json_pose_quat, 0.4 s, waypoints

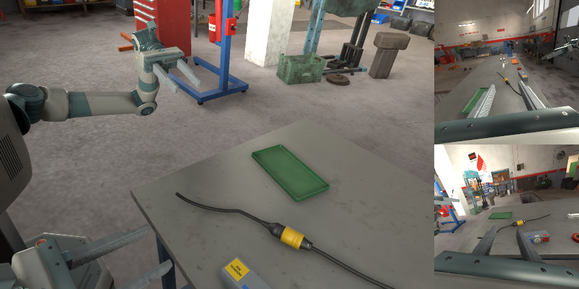R 647 -295 205, 62 73 -27, 67 -68 -30, 55. L 615 210 255, 65 -72 -23, -74 -67 2, 65. Camera 754 -552 599, -4 81 -58, 100 8 4
{"right": {"position": [0.647, -0.295, 0.205], "rotation": [0.336, -0.768, -0.218, -0.500], "gripper": 0.055}, "left": {"position": [0.615, 0.210, 0.255], "rotation": [0.258, 0.720, -0.313, 0.563], "gripper": 0.065}}

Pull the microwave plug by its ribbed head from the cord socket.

{"right": {"position": [0.706, -0.267, 0.185], "rotation": [0.264, -0.851, -0.119, -0.438]}, "left": {"position": [0.713, 0.089, 0.194], "rotation": [0.197, 0.793, -0.276, 0.507]}}
